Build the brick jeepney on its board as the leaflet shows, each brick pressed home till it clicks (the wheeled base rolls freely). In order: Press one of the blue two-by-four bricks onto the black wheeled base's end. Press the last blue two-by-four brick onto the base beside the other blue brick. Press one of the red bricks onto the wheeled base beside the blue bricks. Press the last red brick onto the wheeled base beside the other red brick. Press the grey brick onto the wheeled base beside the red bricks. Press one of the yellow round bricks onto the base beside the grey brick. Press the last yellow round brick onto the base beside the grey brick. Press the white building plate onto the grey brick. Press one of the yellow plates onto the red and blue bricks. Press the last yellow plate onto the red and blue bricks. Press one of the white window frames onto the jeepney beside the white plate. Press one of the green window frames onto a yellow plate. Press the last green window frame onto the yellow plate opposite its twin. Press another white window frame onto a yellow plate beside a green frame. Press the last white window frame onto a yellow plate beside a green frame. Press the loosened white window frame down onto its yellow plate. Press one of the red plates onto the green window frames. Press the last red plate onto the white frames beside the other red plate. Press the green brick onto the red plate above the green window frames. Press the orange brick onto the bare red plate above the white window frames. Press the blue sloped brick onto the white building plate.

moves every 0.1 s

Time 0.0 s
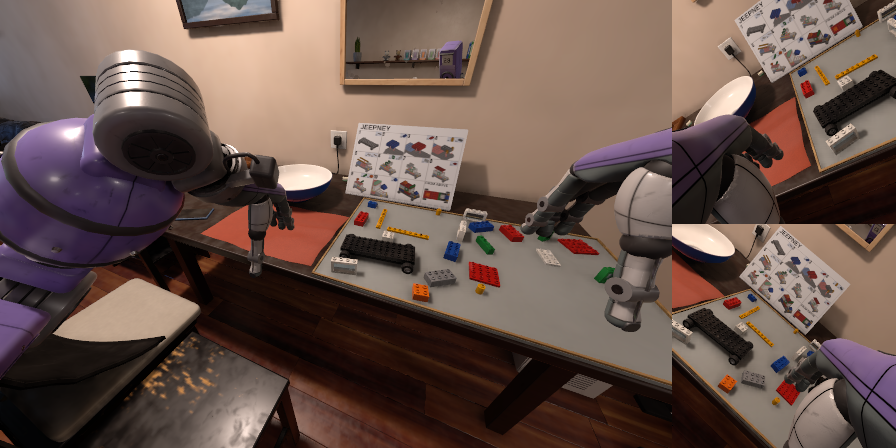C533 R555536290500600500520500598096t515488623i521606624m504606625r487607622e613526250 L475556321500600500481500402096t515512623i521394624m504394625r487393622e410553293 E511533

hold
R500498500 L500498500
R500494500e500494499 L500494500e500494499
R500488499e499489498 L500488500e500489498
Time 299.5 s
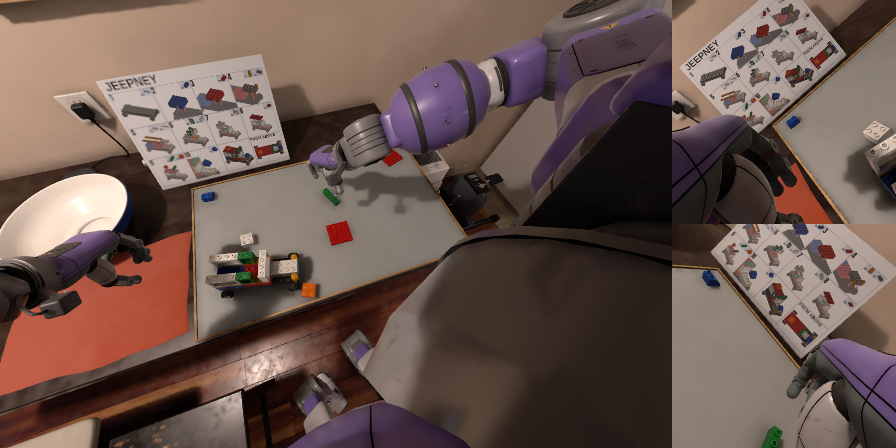C561 R494617342500600500434500575039t515509619i515583618m506544574r490540566e578535330 L404602281500600500516500401024t515473624i524433626m507434625r490460566e393546184 E459561

R513519471500519500500t500499497m500499500e489513504 L448500479
R512520471500519500500t499498495m500500501 L450501479500499500500
R511520472500518500500t499500496m500501500 L453501481500499500500
R512522472500517499500 L456500482500498500500e501490491
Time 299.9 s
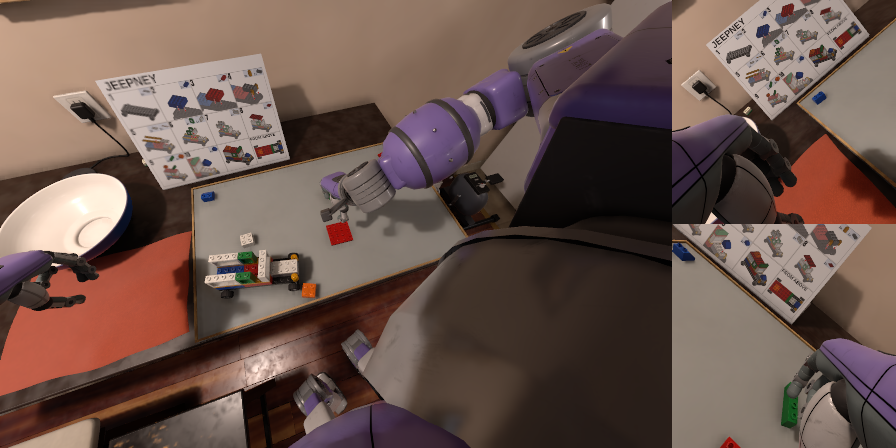C561 R499625329499600500457500590040t515509617i515585617m506543575r490540566e573541331 L383602272500600500518500402024t515473624i524433626m507434625r490460566e394541175 E459561

R510521477500514499500 L465501485
R507520483500510500500 L472500488
R505515490500506500500 L482501493
R502507496500503499500 L492500497
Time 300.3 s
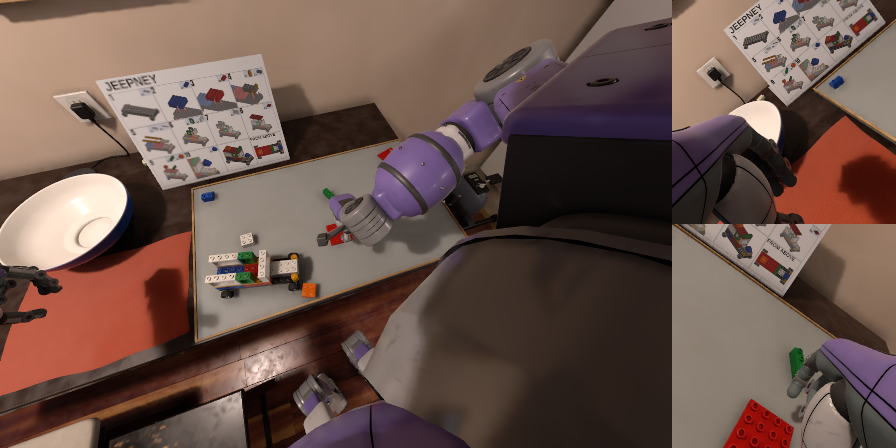C561 R503633322500600500472500596041t515509617i515585617m506544574r490540566e567549331 L371602267500600500519500402024t515473624i524433626m507434625r490460566e394540174 E459561

hold
hold
hold
hold
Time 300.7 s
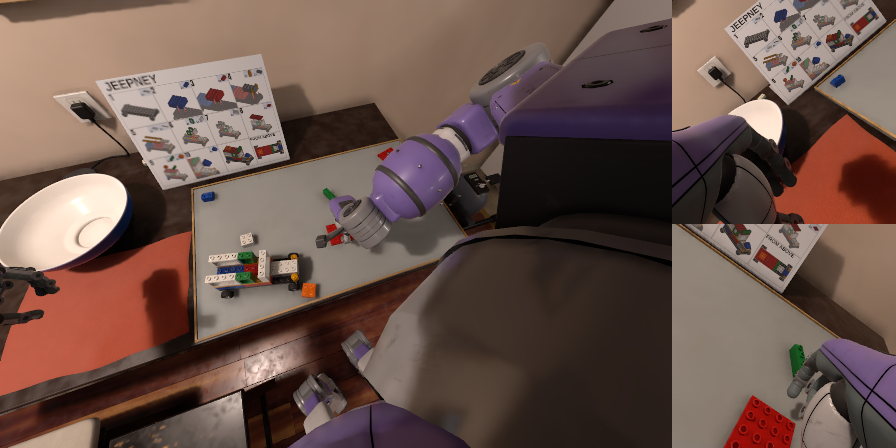C561 R503633321500600500473500596041t515509617i515585617m506544574r490540566e566550331 L370602267500600500519500402024t515473624i524433626m507434625r490460566e394540173 E459561

R500510500t500498503i500502503
R500519500
R501520500
R500515500499500501500
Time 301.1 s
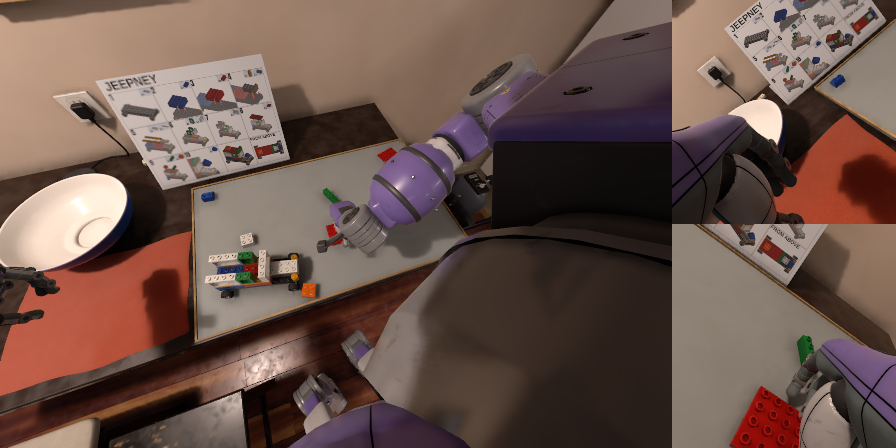C561 R503640322500600500473500596044t515507620i515587620m506544574r490540566e565553331 L370602267500600500519500402024t515473624i524433626m507434625r490460566e394540173 E459561

R500511500e495503500
R500507500
R500504500
hold
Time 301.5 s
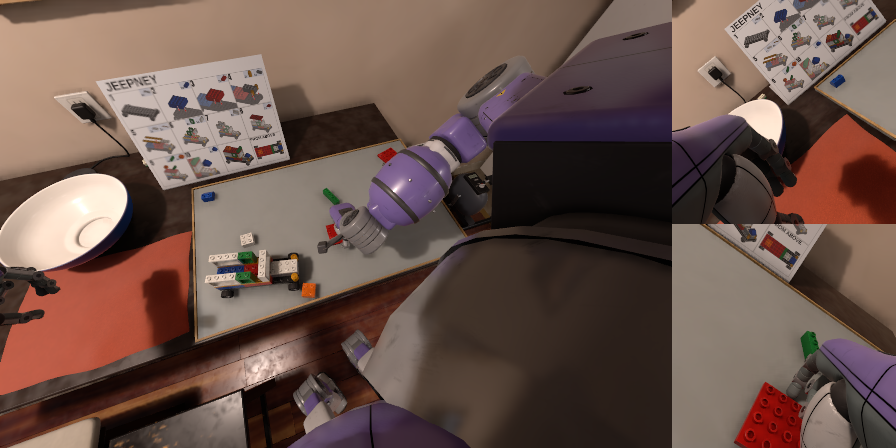C561 R503642322500600499473500596044t514506619i515587620m506544574r490540566e564553331 L370603267500600500519500402024t515473624i524433626m507434625r490460566e394540174 E459561

hold
Rt501500501
hold
Rt502500500i501501501
Rt502500500
hold
Rt501502497i500498496
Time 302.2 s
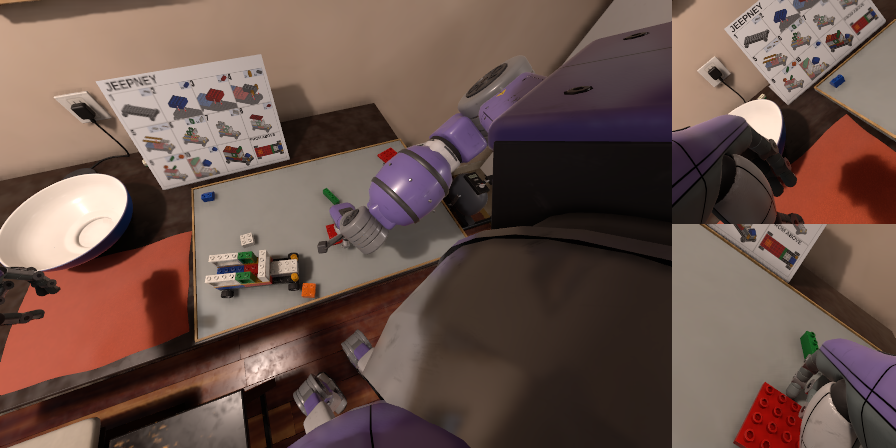C561 R503642322500600499473500596044t515506620i515587620m506544574r490540566e564553331 L370603267500600500519500402024t515473624i524433626m507434625r490460566e394540174 E459561

Rt501505492i500495492
R500504500
Rt500505494i500496493
Rt499502502i500498502 L500500500
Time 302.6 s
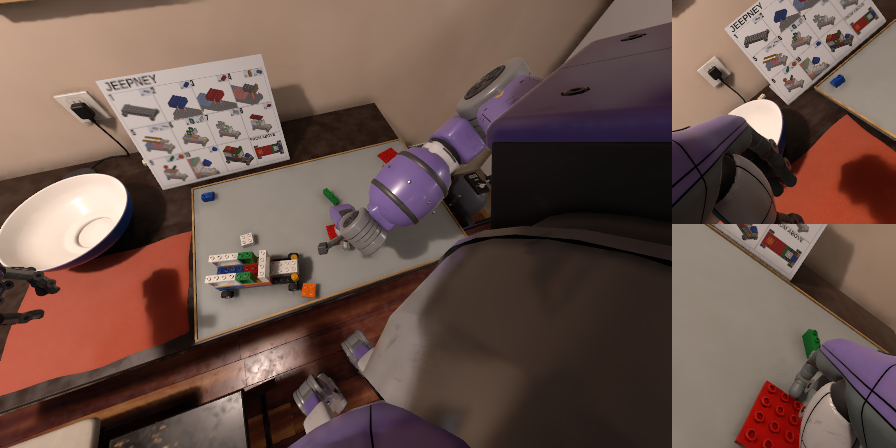C561 R503643322500600499473501596036t515512612i515581611m506544574r490540566e563554331 L370602267500600500519500402024t515473624i524433626m507434625r490460566e394540174 E459561

Rt500504503i501497503m500500497r500500498
Ri501496503r500500497
Rt501507498i501493497m500500497
R501502500i501493496m500500497r500500497
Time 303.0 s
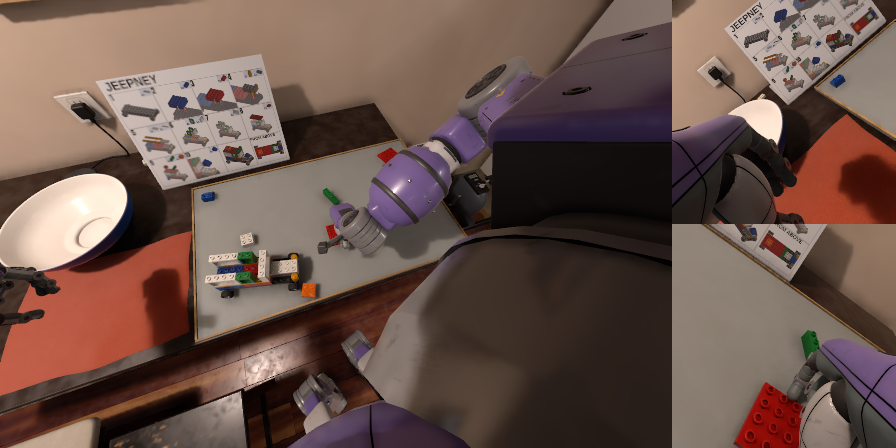C561 R503643322500600499473501596035t515512613i515580614m506544571r490540563e563553331 L370603267500600500519500402024t515473624i524433626m507434625r490460566e394540174 E459561

R501501500m500500497r500500497
R500499500m500500497
R500498500m500500497r500500497
R500497500t499507499m500500497
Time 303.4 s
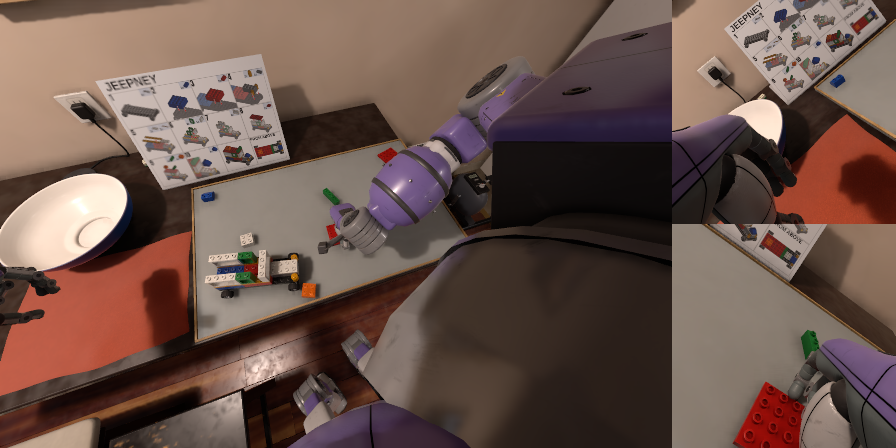C561 R503642322500600499473501596036t516512613i516580612m506544567r490541559e564553331 L370603267500600500519500402024t515473624i524433626m507434625r490460566e394540174 E459561

R500494500
R500490500i500494499m500500497r500501498
R500484500
R500481500
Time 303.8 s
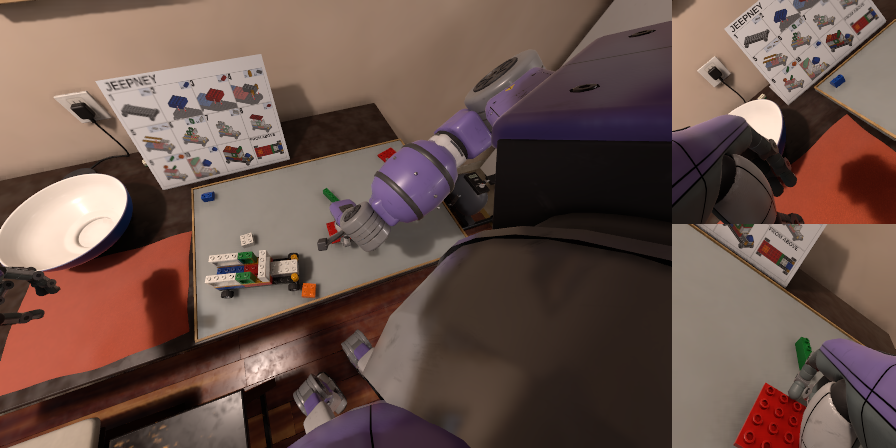C561 R503637322500600499473500596036t515512613i515580612m506544564r490541557e565551331 L370603267500600500519500402024t515473624i524433626m507434625r490460566e394540174 E459561

R500487500t501508499m500501499r500501499
R500495500
hold
hold
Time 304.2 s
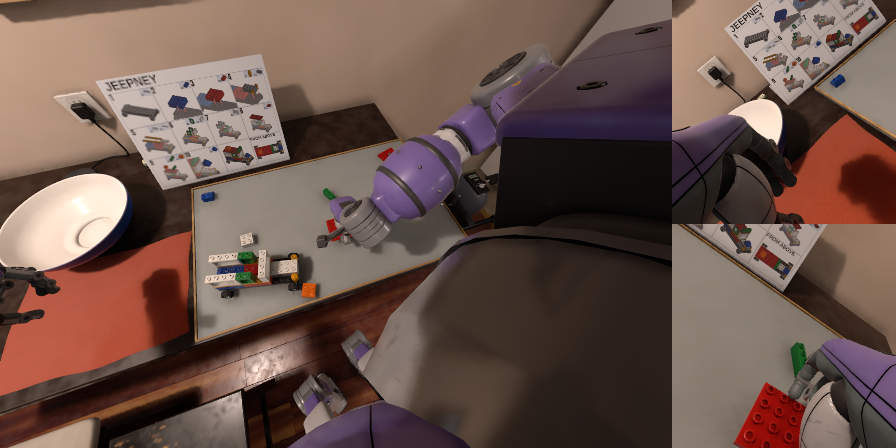C561 R503634322500600499473500596036t515512613i515581612m506545563r490542556e567550331 L370603267500600500519500402024t515473624i524433626m507434625r490460566e394540174 E459561

R492490495500494500500
R485480491500487500500e497491504
R480479488500483501500e495490505
R478482486499482501500e493492505
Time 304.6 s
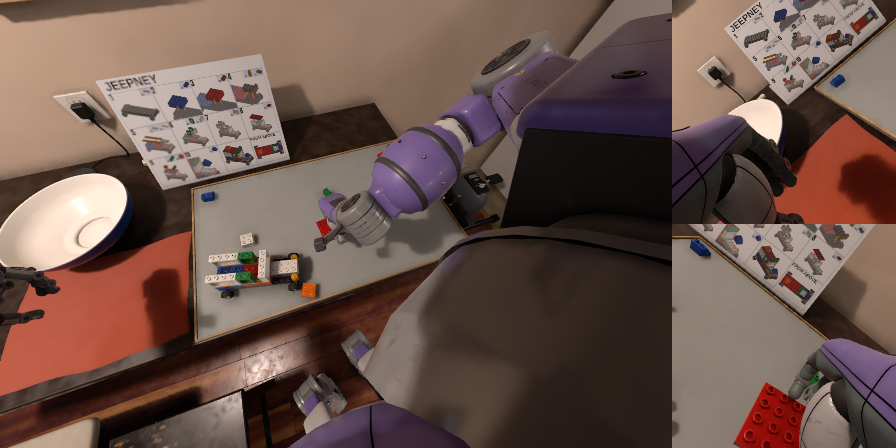C561 R496627317499600499455500589036t515512613i515581612m506545563r490542556e566547333 L370602267500600500519500402024t515473624i524433626m507434625r490460566e394540174 E459561

R476484486499481501500
R475485487499481501500
R475487488499481501500
R475487487499481500500
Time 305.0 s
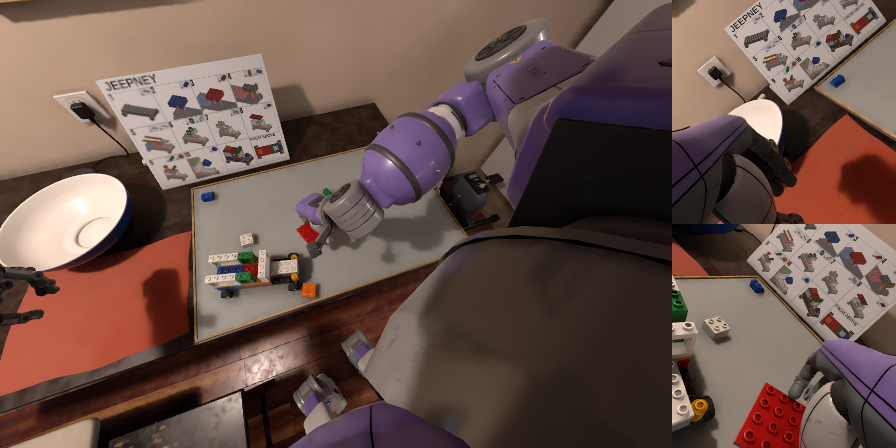C561 R485621312499600498432501573036t515512613i515581612m506545563r490542556e562544335 L370602267500600500519500402024t515473624i524433626m507434625r490460566e394540173 E459561

R476488486499481500500e486491506
R477488485499481501500e485490506
R478489485499481501500e485490505
R479489484498481500500e485491505
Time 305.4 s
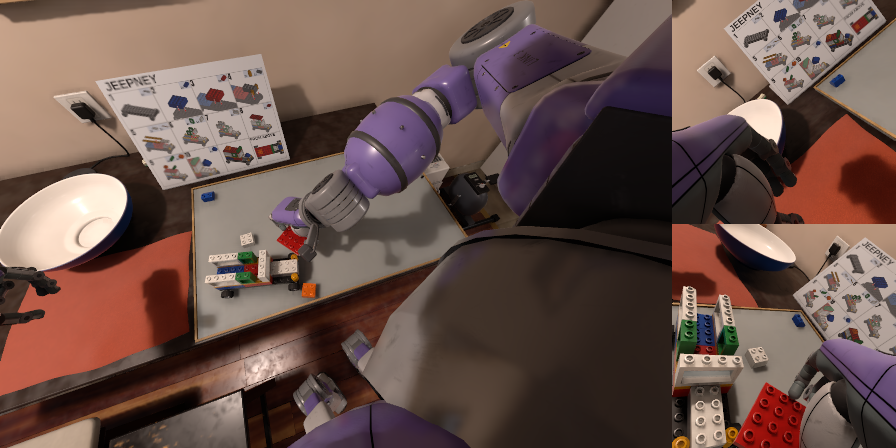C561 R476616305499600496414501551036t515512613i515581612m506545563r490542556e555541337 L370603267500600500519500402024t515473624i524433626m507434625r490460566e394540174 E459561

R478489484498481500500t499507499r500501499e483490505
R478490485499481501500e480490504
R476490486499481501500
R477492486498481500500
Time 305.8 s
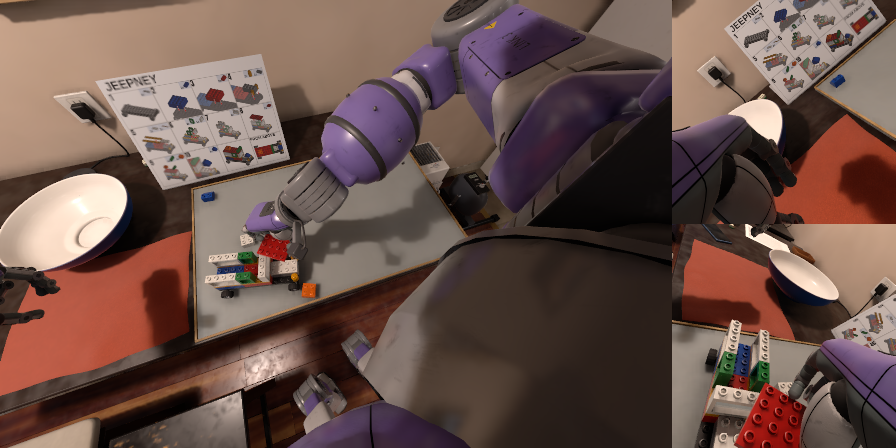C561 R466612299500600494403502525036t515512613i515581612m506545563r490543555e547536339 L370603267500600500519500402024t515473624i524433626m507434625r490460566e394540174 E459561

R476494485499481500500
R477496486499481500500
R477501486499481500500e469487500
R479506487498483500500
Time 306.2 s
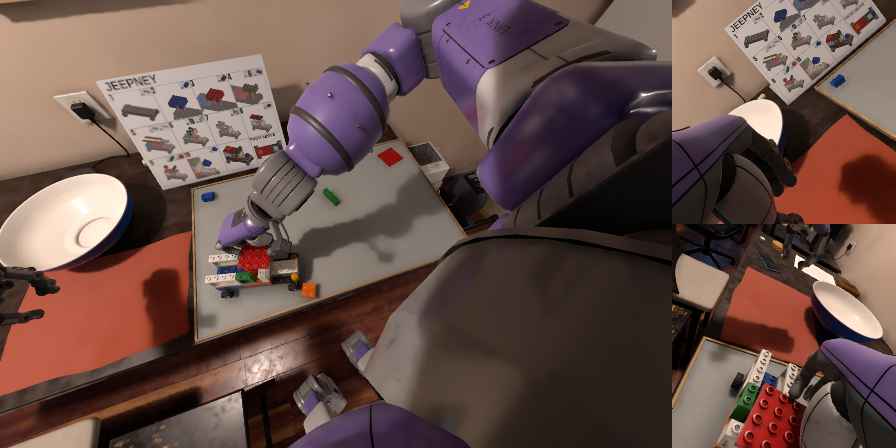C561 R456611292502600494400502497036t514512613i515581612m506545563r490543555e535531340 L370602267500600500519500402024t515473624i524433626m507434625r490460566e394540174 E459561

R484511490499487500500
R491514494499492500500
R497510498
hold
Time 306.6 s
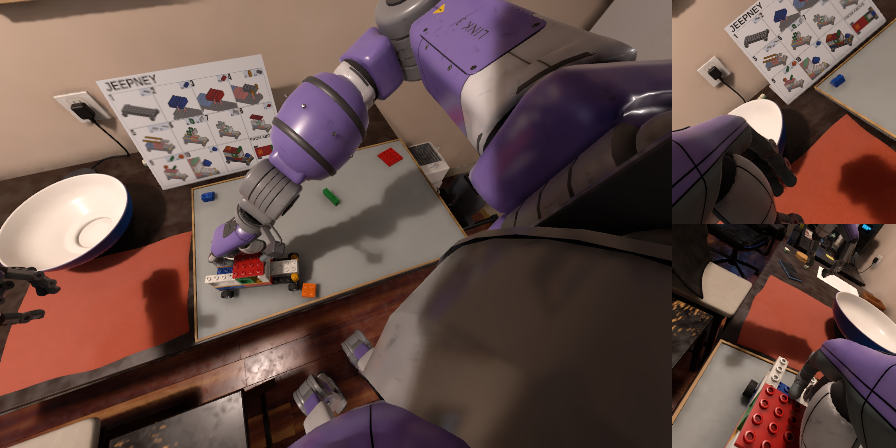C561 R453616290503600493401502487036t514512613i515581612m506545563r490543555e527532339 L370603267500600500519500402024t515473624i524433626m507434625r490460566e394540174 E459561

hold
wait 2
R500501500499501501500
R500503500498502501500
R500504500
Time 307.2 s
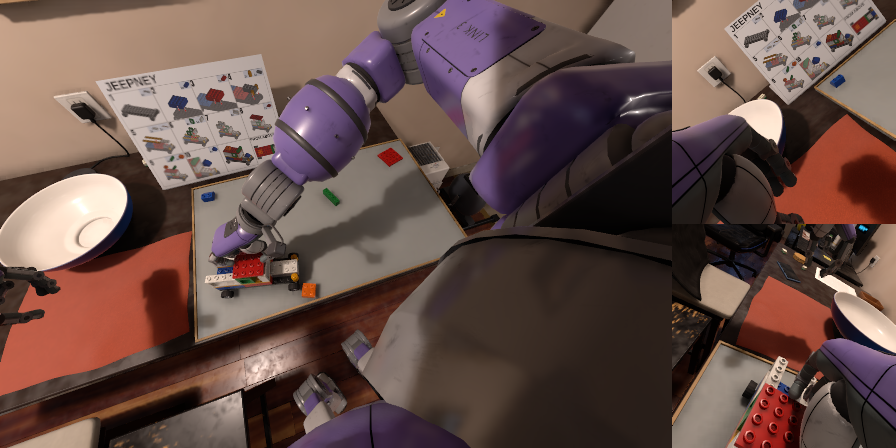C561 R453616290502600491401501488036t514512613i515581612m506545563r490543555e528533339 L370603267500600500519500402024t515473624i524433626m507434625r490460566e394540174 E459561

hold
R500501500
R500501500
hold
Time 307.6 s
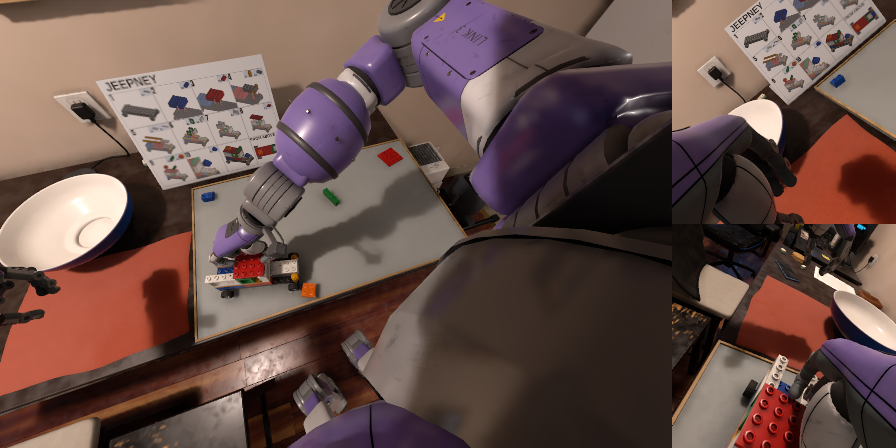C561 R453617290502600491401501489036t514512613i515581612m506545563r490543555e528534339 L370603267500600500519500402024t515473624i524433626m507434625r490460566e394540174 E459561

hold
hold
R500501500
R500503500
R500502501
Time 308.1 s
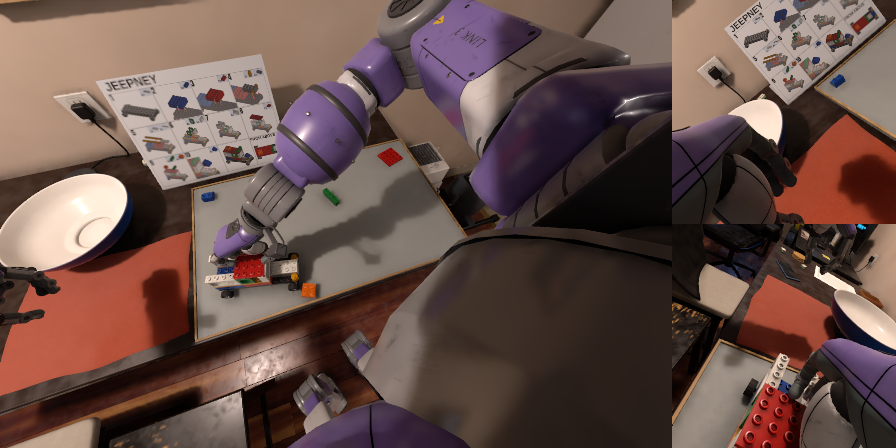C561 R453618290502600491401501489036t514512613i515581612m506545563r490543555e528534339 L370603267500600500519500402024t515473624i524433626m507434625r490460566e394540174 E459561

R499501502
R500501500
R500501498
R500501500
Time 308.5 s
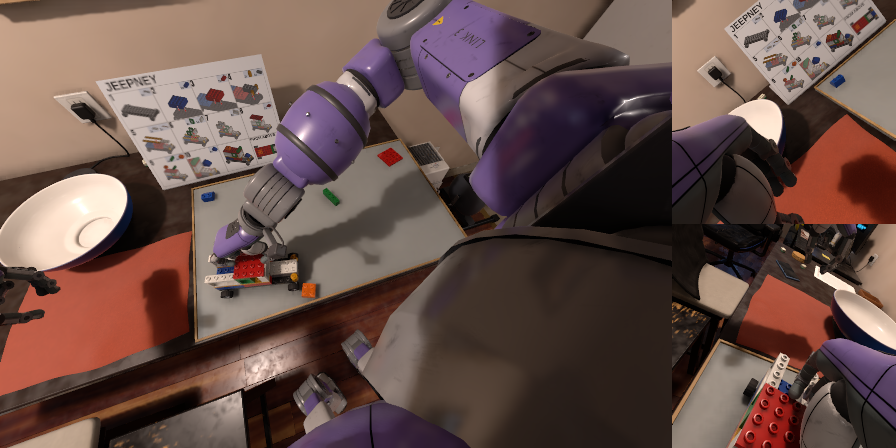C561 R453618290502600491401501489036t514512613i515581612m506545563r490543555e528535339 L370603267500600500519500402024t515473624i524433626m507434625r490460566e394540174 E459561

R500501501
R500502501
R500502500
R500503500
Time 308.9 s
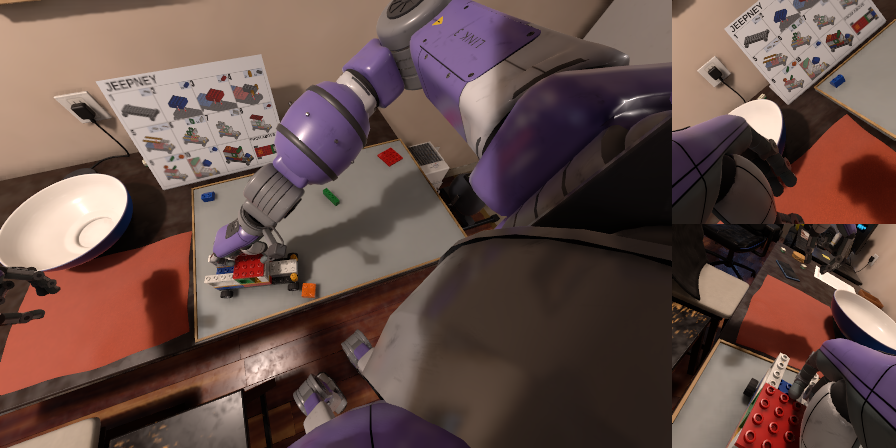C561 R452618290502600491401501489036t514512612i515581612m506545563r490543555e528535339 L370603267500600500519500402024t515473624i524433626m507434625r490460566e394540174 E459561

R501504500
R501504500
hold
hold
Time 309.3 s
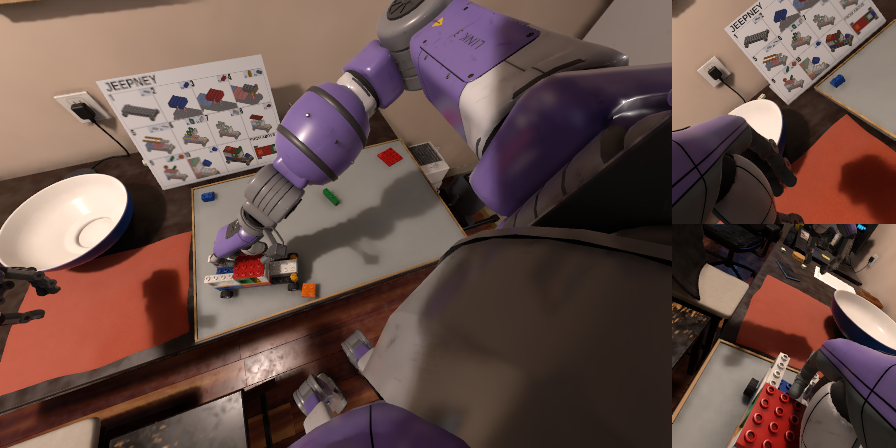C561 R452618290502600491401501489036t514512612i515581612m506545563r490543555e528535339 L370603267500600500519500402024t515473624i524433626m507434625r490460566e394540174 E459561

R500502500t501504500i501497500
R500501500t500500501i500499500
R500500500t500499502i500501502
Ri500502503
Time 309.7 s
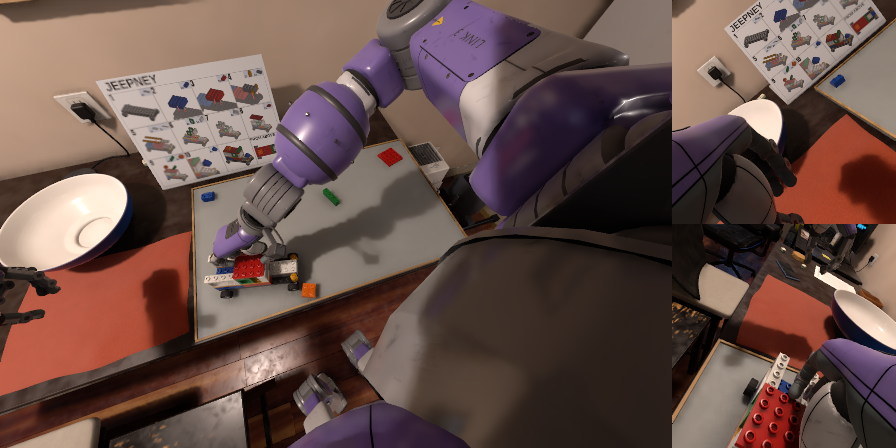C561 R453618290502600491401501489038t514511614i515583615m506545563r490543555e528535339 L370603267500600500519500402024t515473624i524433626m507434625r490460566e394540174 E459561

Rt500497504i500503504
Rt500497504i500503505
Rt500496506i500504506
Rt499498505i500503505
Rt500499503i500501502m500500501r500500501
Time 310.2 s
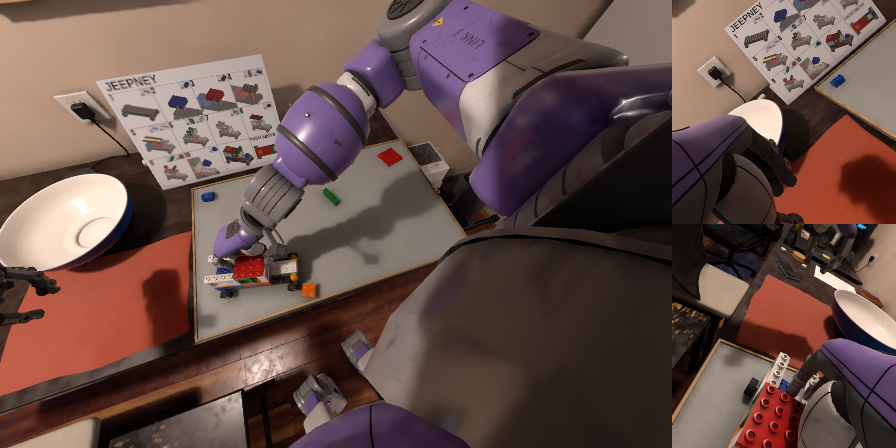C561 R453618290502600491401501489045t514506621i515588622m506545563r490543555e528535339 L370603267500600500519500402024t515473624i524433626m507434625r490460566e394540174 E459561

Rt501500500i500499500m500499505r500498505
R500500500501500500500i500499499m500498507r500499505
R500497499503500501500m500499508r500499505
R500493498505500501500m500500506r500499505
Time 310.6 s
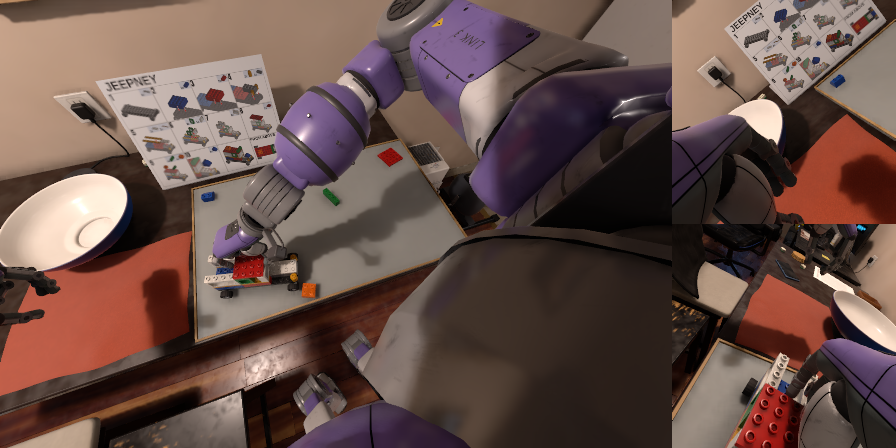C561 R453617290501600494401501489043t515507620i515587621m506543571r490542561e528535339 L370603267500600500519500402024t515473624i524433626m507434625r490460566e394540174 E459561

R500492499506500501500r500499505
R500492499506500501500m500500502r500499504
hold
R500498500
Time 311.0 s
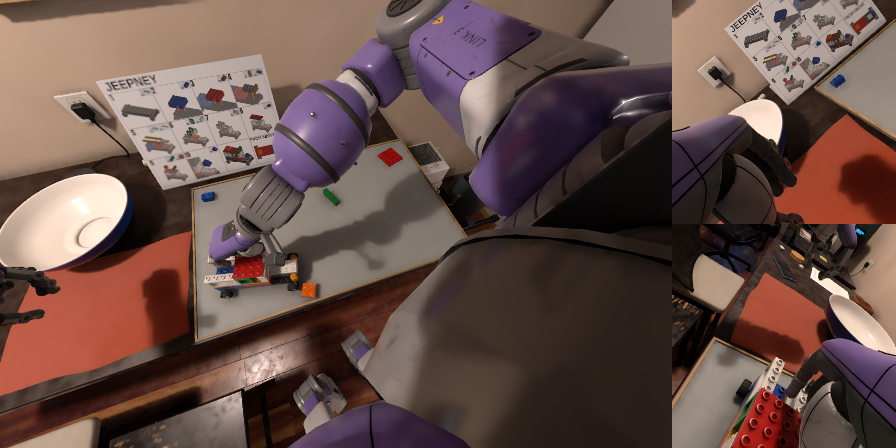C561 R452615290500600500401500489043t515507620i515587621m506543574r490540566e528535339 L370603267500600500519500402024t515473624i524433626m507434625r490460566e394540174 E459561

hold
hold
R500502500t500502497i500498496
R500503501t500507489i501492487
R500504501t501511487i501489488
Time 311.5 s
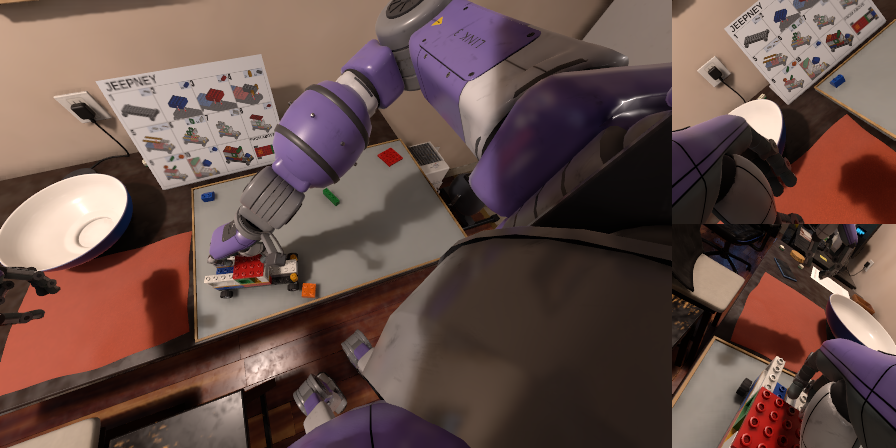C561 R452615290500600500401500489034t515512613i516580612m506543574r490540566e528535339 L370603267500600500519500402024t515473624i524433626m507434625r490460566e394540174 E459561

R500504501t501511490i501489492
R500504501500499501500t500502500i500501500
R500504501t501504498i501495498m500500499r500500499
R500505501500500500500t501504499i501497500m500500501r499500500
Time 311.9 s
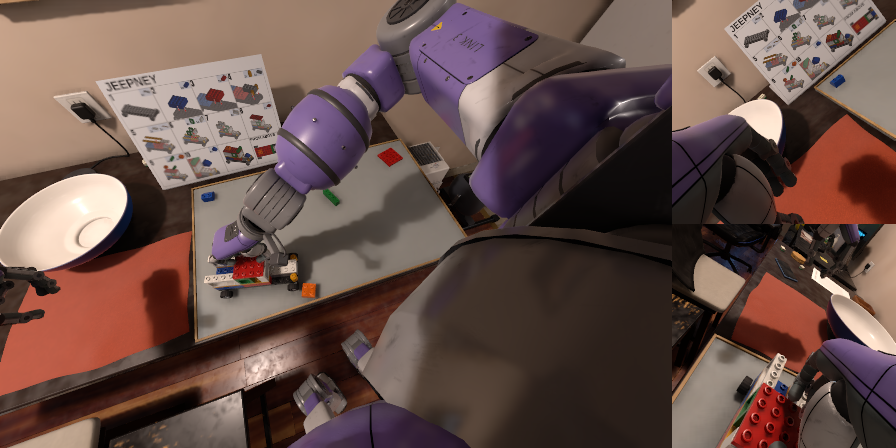C561 R452617291500600500401500488024t516520608i517573607m506543574r490540566e528536339 L370603267500600500519500402024t515473624i524433626m507434625r490460566e394540174 E459561

R500507500t500501498r500500501
R500509500t500501499i500500501m500500501r500500501e497504499
R500512500t500501499i500497499m500500499r500500499
R501517500t500506499i501494499m500500497r500500497
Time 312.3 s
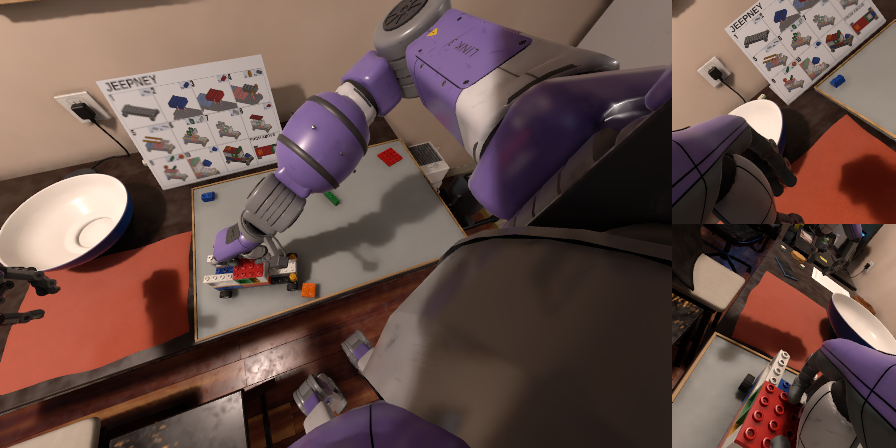C561 R452619291499600500401499488019t517522605i517570605m506543574r490540566e527538339 L370603267500600500519500402024t515473624i524433626m507434625r490460566e394540174 E459561

R502520501t500508499i501491498
R503518501m500500497r500500497
Rt500503502i500495501m500500497r500500497
Rt500500503i500498502m500500497
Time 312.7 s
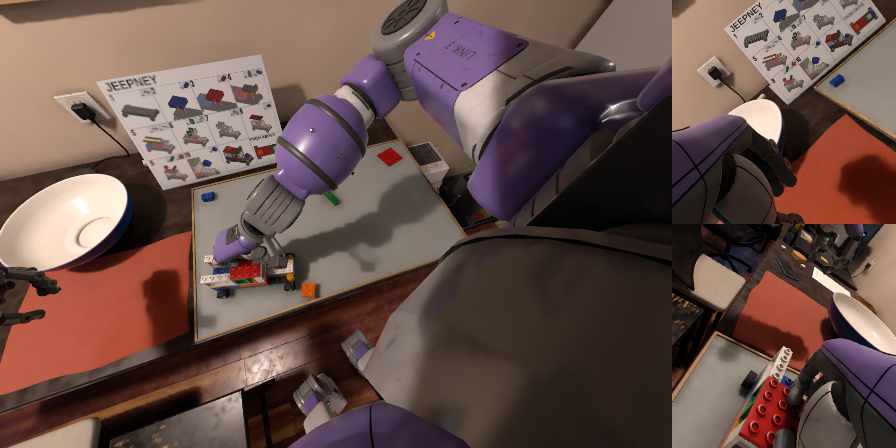C561 R451620291499600499401499488013t517527602i518567604m506544570r490540562e527538338 L370603267500600500519500402024t515473624i524433626m507434625r490460566e394540174 E459561

Rm500500497r500500497
Rt500497504i500500503m500500497
R504514501t500496504i500501503r500501498
R503505500m500501500r500501500
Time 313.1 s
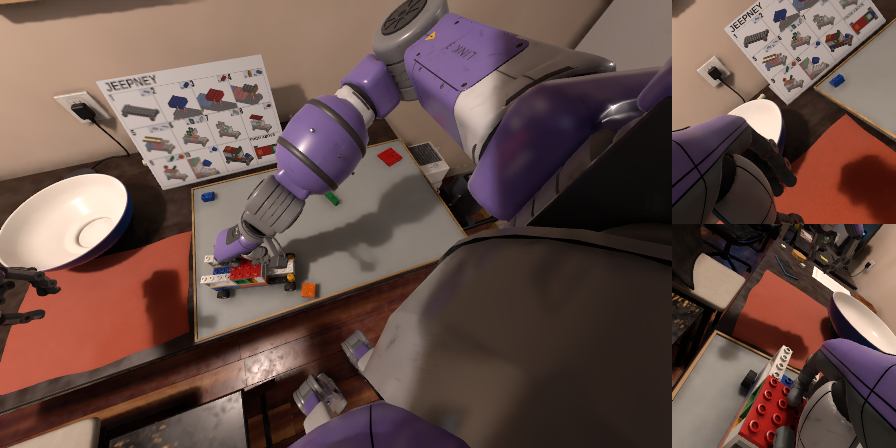C561 R452620291499600500401499488012t518528602i518567605m506544567r490541559e527538338 L370603267500600500519500402024t515473624i524433626m507434625r490460566e394540174 E459561

R503496500t499495505m500500502r500500502
R502490500t499496504i499503502m500500503r500500503
R500487499i499503501r500500503
R500491500t500499501i499503501m500500506r500499505
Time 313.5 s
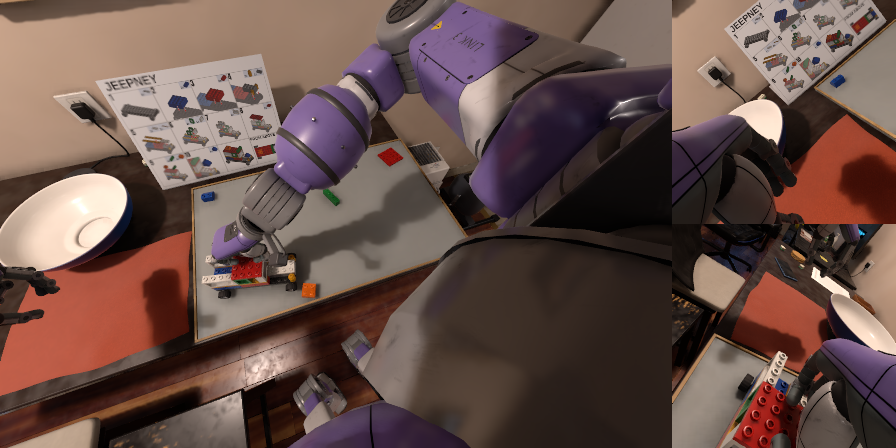C561 R452616291500600500401500488018t517524606i517569607m506544570r490541562e528536339 L370602267500600500519500402024t515473624i524433626m507434625r490460566e394540174 E459561

R500497500t500499500m500500505
hold
hold
hold
R507489507500502500500t499495500i499506500e509488502
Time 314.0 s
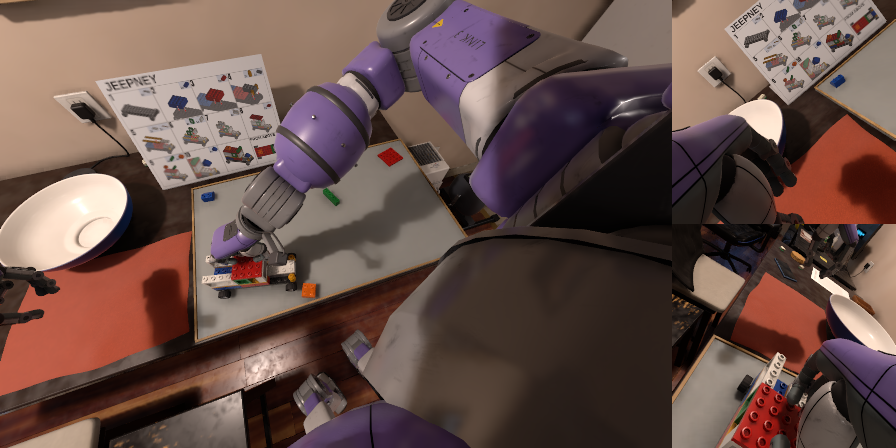C561 R452616291500600500401500488019t517523606i517571608m506544574r490540566e528535339 L370602267500600500519500402024t515473624i524433626m507434625r490460566e394540174 E459561

R515480516500505500500t498489505i498511505e522480504
R524483527500508500500t499486512i499512511e537483504
R532492535500510500500t499489512i500507510e548490501
R535497539500511500500i500505506
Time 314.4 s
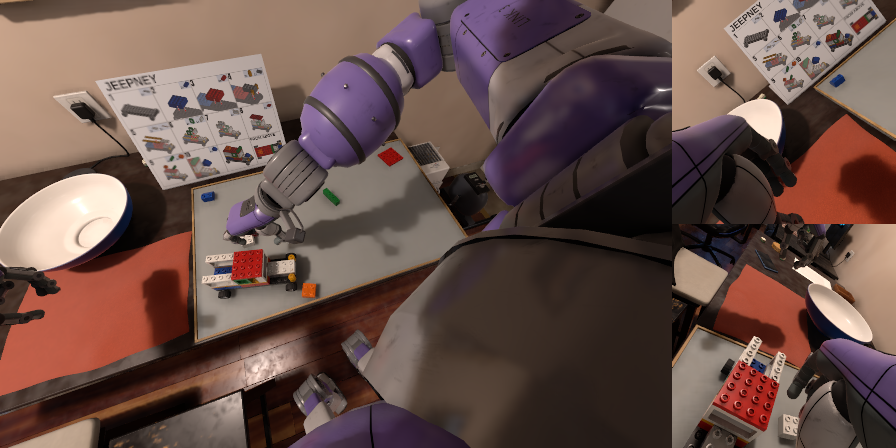C561 R462609301499600500400499499040t515509617i515584618m506544574r490540566e543529340 L371603267500600500519500402024t515473624i524433626m507434625r490460566e394540173 E459561

R536501540500511500500t498498503i500503503
R536505539500511499500t499499501e553503489
R536507540500512499500t501500500e551506485
R536508540500512499500t501500500e547508482
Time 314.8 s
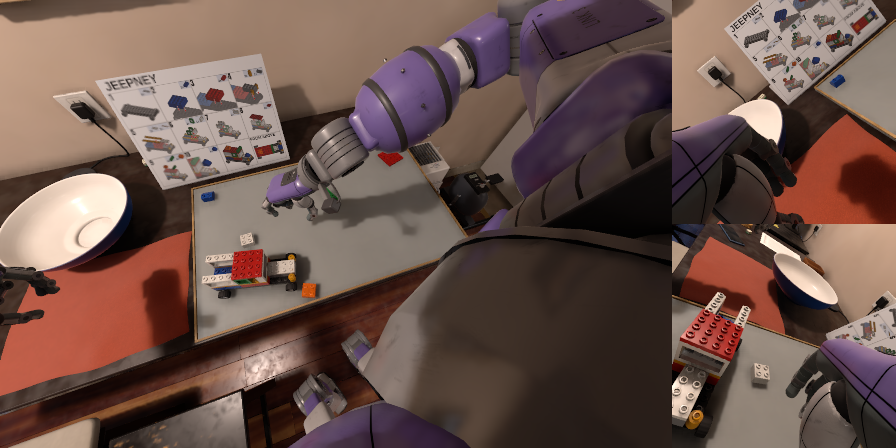C561 R477611318500600500401500516044t515507620i515587621m506544574r490540566e566529335 L370602267500600500519500402024t515473624i524433626m507434625r490460566e394540174 E459561

R536509540500511500500e540502482
R536510540500511500500e535501482
R535509540500512500500e531501482
R536510539500512499500e527502483
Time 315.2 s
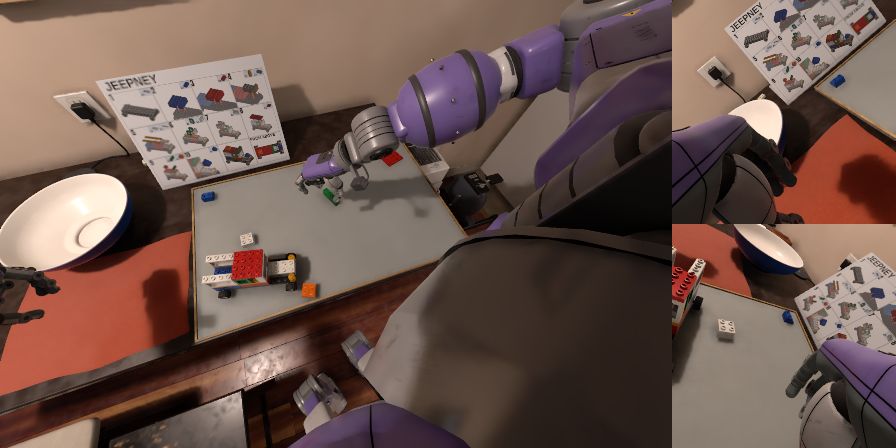C561 R493615335499600500405500533044t515507620i515587621m506544574r490540566e582531328 L370603267500600500519500402024t515473624i524433626m507434625r490460566e394540174 E459561

R536508539500511500500
R536509540500511500500
R536508540501512500500
R536509540500512499500
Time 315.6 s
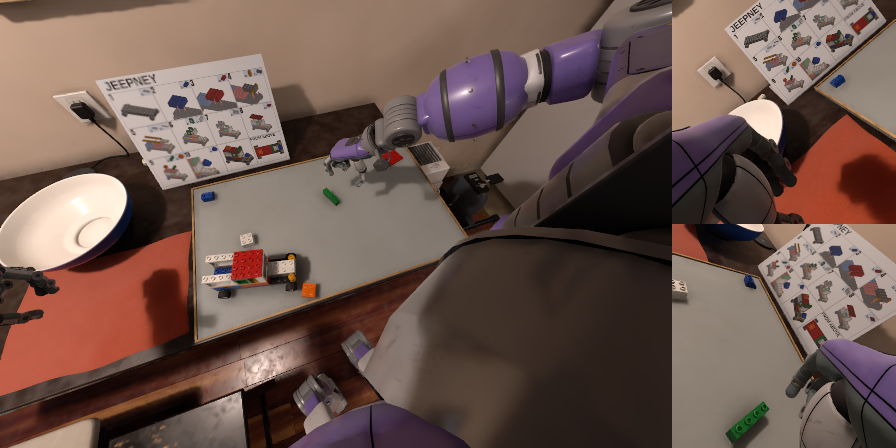C561 R508618352499600500412499548044t515507620i515587621m506544574r490540566e590530322 L370602267500600500519500402024t515473624i524433626m507434625r490460566e394539173 E459561

R535509540500511499500
R535509540500511500500
R535509539501511500500
R536509540501512500500
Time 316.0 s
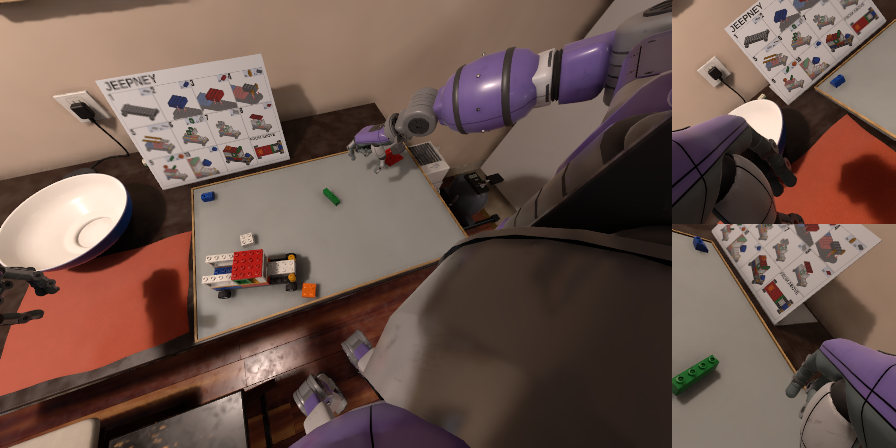C561 R523622369500600500421500562044t515507620i515587621m506544574r490540566e592531320 L370602267500600500519500402024t515473624i524433626m507434625r490460566e394540173 E459561

R535510539500511500500
R536511540500511500500
R535512539500511500500
R532513536501511499500
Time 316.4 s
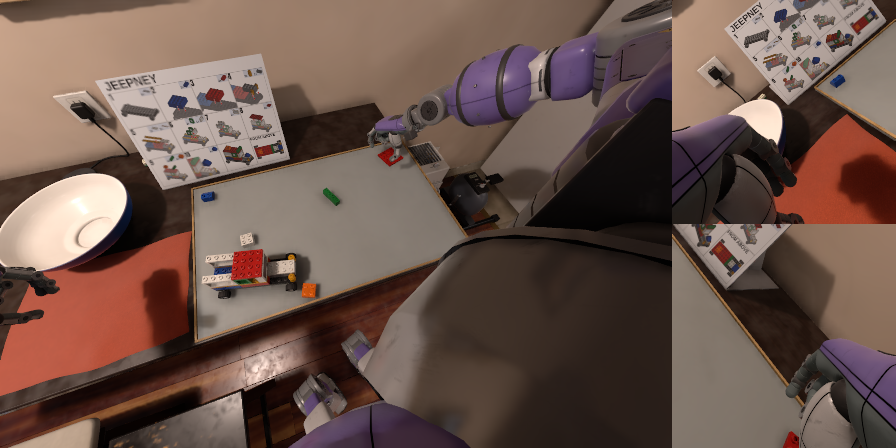C561 R538626386499600499433500574044t515507620i515587621m506544574r490540566e589532322 L370602267500600500519500402024t515473624i524433626m507434625r490460566e394540173 E459561

R527514530501509499500
R521515523500507500500
R515515516500504500500
R507509508501502500500
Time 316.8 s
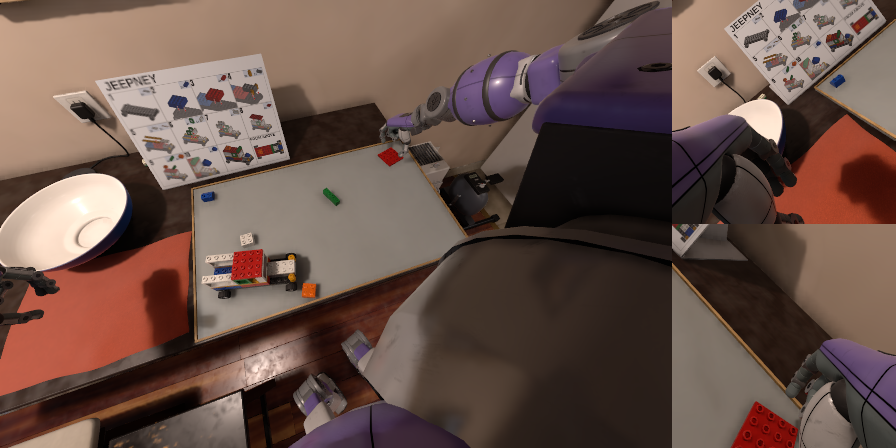C561 R547632396500600499441500580044t515507620i515587621m506544574r490540566e584537325 L370602267500600500519500402024t515473624i524433626m507434625r490460566e394540173 E459561

hold
hold
hold
hold
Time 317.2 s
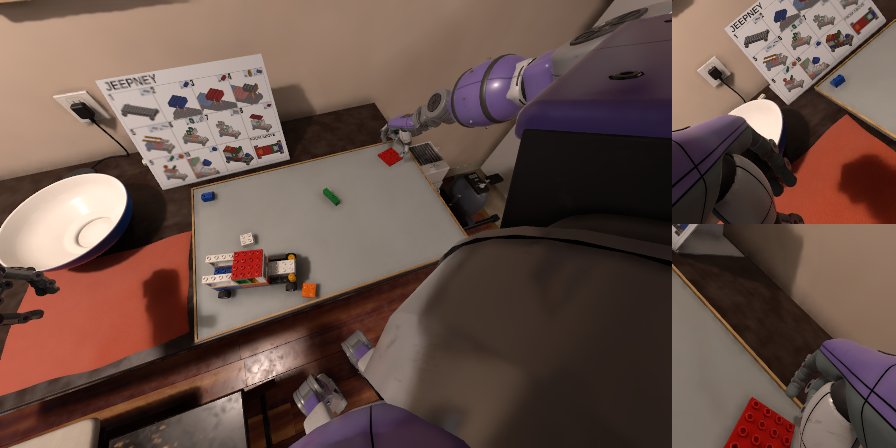C561 R548633397500600500441500581044t515507620i515587621m506544574r490540566e584538325 L370602267500600500519500402024t515473624i524433626m507434625r490460566e394540173 E459561

R500511500
R500520500
R500521499
R500516499
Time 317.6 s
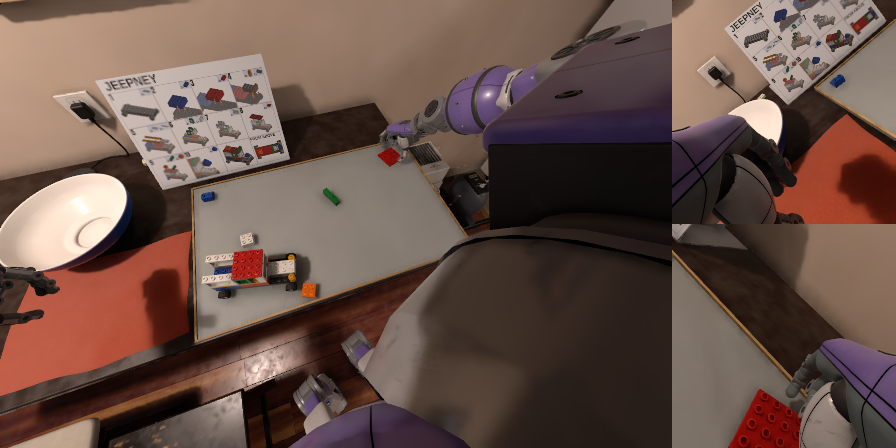C561 R548639396500600500441500581044t515507620i515587621m506544574r490540566e581542326 L370602267500600500519500402024t515473624i524433626m507434625r490460566e394540173 E459561

R501511500
R501508500
hold
R500506499
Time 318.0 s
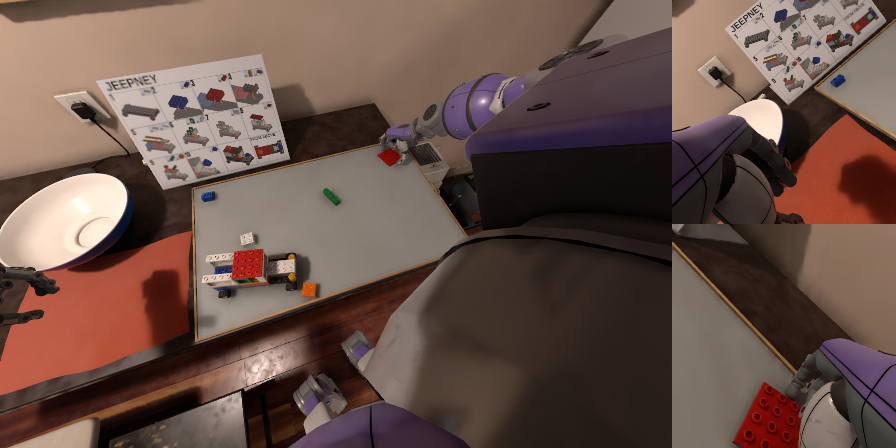C561 R548642397500600500442500581044t516507620i515587621m506544574r490540566e580545326 L370602267500600500519500402024t515473624i524433626m507434625r490460566e394540174 E459561

R499506499500500500500
Rt498500500
Ri499500500
hold
R500505499t497500500
hold
Rt499502498i500497496
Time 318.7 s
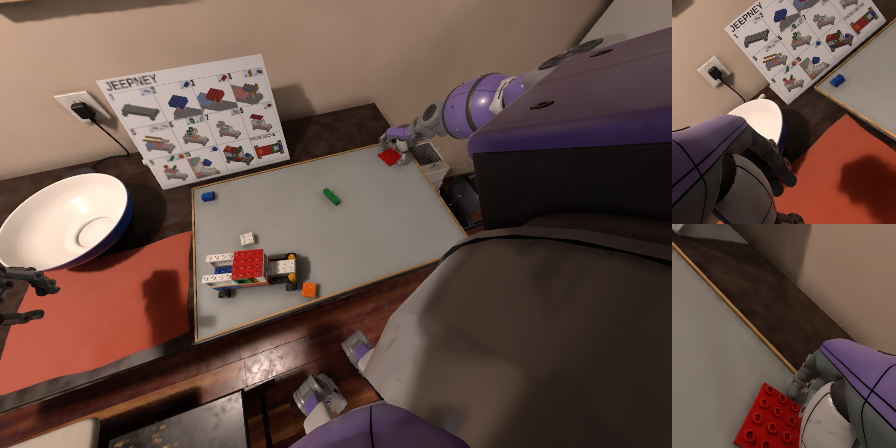C561 R548642397500600500442500581044t516506619i515587620m506544574r490540566e580545326 L371602267500600500519500402024t515473624i524433626m507434625r490460566e394540174 E459561

Rt499505492i500495492
Rt499505492
Rt499505493i500497495
Rt500502503i500498502m500500499
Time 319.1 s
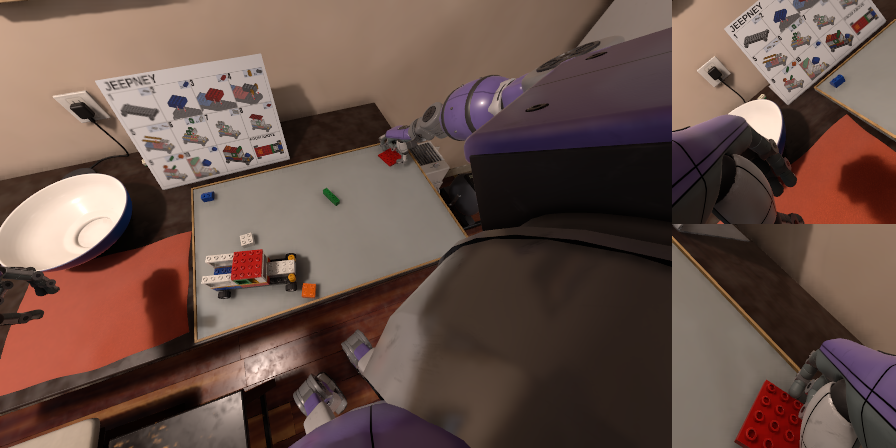C561 R548643396500600500442500581036t515511611i515582612m506544574r490540566e580545326 L370602267500600500519500402024t515473624i524433626m507434625r490460566e394539173 E459561

Rt501503505i501495503m500500497r500501498
Rt501503504i501496502r500500497
Rt500505499i501495497m500500497r500500497
R499503499t500506498m500500497r500500497
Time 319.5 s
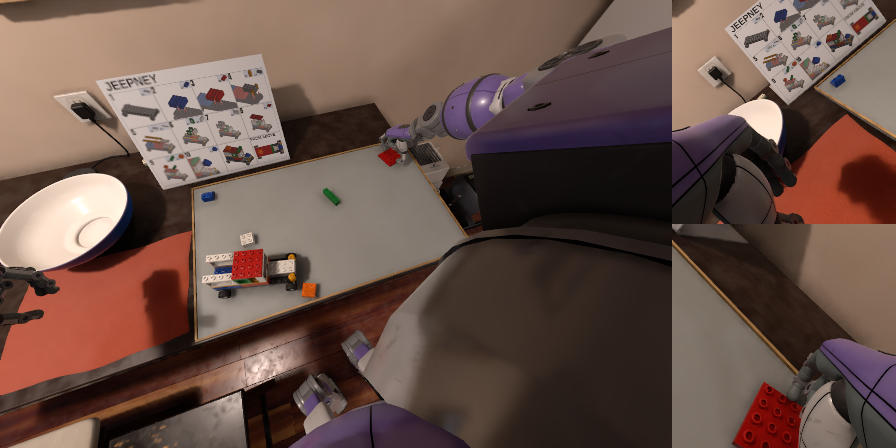C561 R548642397500600500442500581035t515512614i515580615m506544571r490540563e580545326 L370602267500600500519500402024t515473624i524433626m507434625r490460566e394540174 E459561

R499502499i500494497m500500497r500500497
R499500499t500507499m500500497r500500497
R499499500m500500497r500501497
R499497500i501494499m500500497r500501497
